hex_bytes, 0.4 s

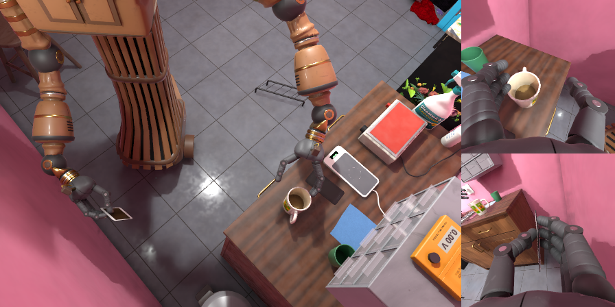R -338 1045 228, 77 17 -62, -64 28 -72, 0, tips 0 -9 145, 23 7 146, 0 7 146, -23 6 147. L 266 942 300, -33 44 -84, -93 1 37, 97, tips 0 59 145, 23 -57 147, 0 -56 147, -23 -57 147. Camera 1873, 6 92 39, 100 -6 0

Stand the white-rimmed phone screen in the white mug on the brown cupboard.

800800800800800800FFF80080080080080080080080080080080080053E71572D9AB780703397800800800800800800800800800800800800
